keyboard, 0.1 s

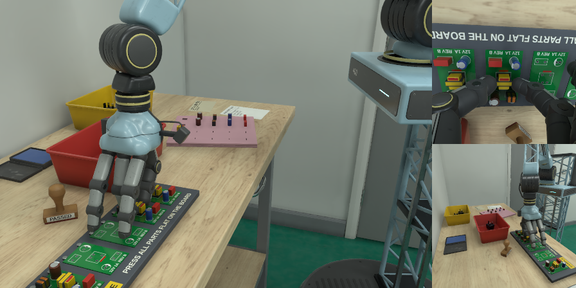R -148 386 649, -2 100 -7, -33 -8 -94, 20, tips 0 -22 176, 30 95 176, 0 21 178, -30 95 176. Camera 431, 0 39 92, 100 0 0

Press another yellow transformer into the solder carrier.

> r4 z2
